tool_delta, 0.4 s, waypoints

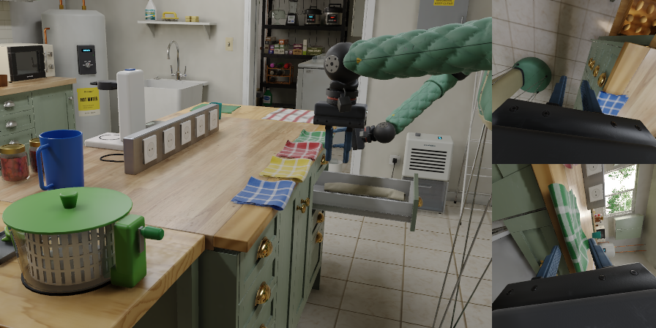R 390 474 2026, -93 21 30, -20 -98 7, 54. L 214 290 1064, 0 100 0, -94 0 34, 28. Base. Camera 1400, 1 28 96, 100 -2 0

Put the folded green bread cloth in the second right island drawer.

R501509527500500500487 L500500500 B500500500
